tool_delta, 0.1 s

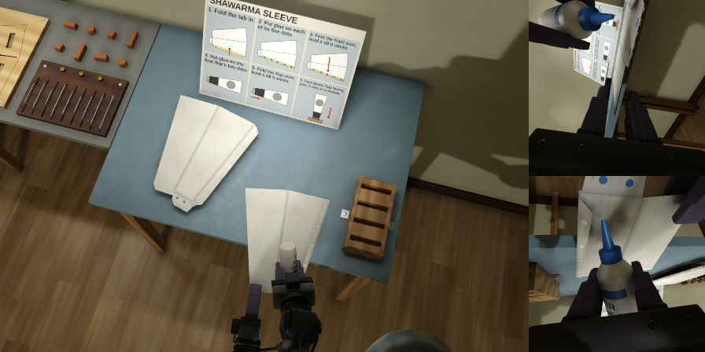R 55 1246 222, -7 70 71, -100 0 -9, 39. L -27 1310 178, 13 0 99, 0 100 0, 26. Base. Camera 2091, 0 94 35, 100 0 0

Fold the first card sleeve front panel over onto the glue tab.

R507515485500500500462 L500500500 B500500500
